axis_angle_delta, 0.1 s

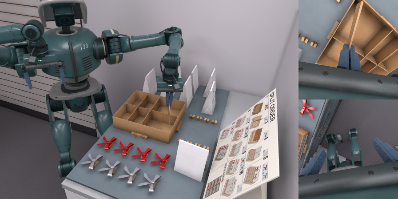R 330 -123 307, 0 0 -100, 0 -100 0, 110. L 442 363 163, 0 1 -100, -39 -92 0, 2. Base. Camera 1239 -61 778, -77 32 -55, 37 93 1

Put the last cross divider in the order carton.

left position: -0.9 -1.9 -0.4; rotation: -0.04 0.02 -1.00 14.5; gripper: 0.0
base: 0.0 0.0 0.0
